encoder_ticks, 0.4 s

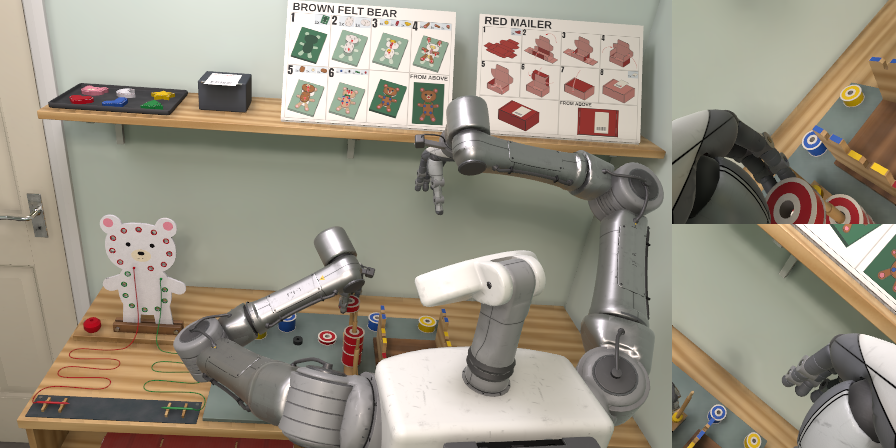R joints 116 52 -62 112 92 -100 86, 555 -37 562, 0 0 -100, 100 0 0, 104, tips 9 -10 133, 25 112 135, 7 113 135, -11 113 131. L joints 54 43 -40 125 51 -92 47, 615 105 245, 0 1 -100, -90 44 1, 48, tips 13 -18 134, 26 -82 135, 7 -81 135, -11 -46 60. Torso joints 702. Base. Camera -537 326 1058, 88 -13 -46, -11 -99 7
3368,2640,1344,3321,3092,909,3024,104,9,-10,133,25,112,135,7,113,135,-11,113,131,2666,2541,1593,3466,2625,1003,2587,48,13,-18,134,26,-82,135,7,-81,135,-11,-46,60,702,0,0,2048

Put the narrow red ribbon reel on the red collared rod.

3368,2640,1345,3322,3093,909,3025,104,9,-10,133,25,112,135,7,113,135,-11,113,131,2682,2507,1568,3441,2599,1005,2597,33,14,-29,132,25,-76,134,7,-76,134,-11,-46,60,702,0,0,2048
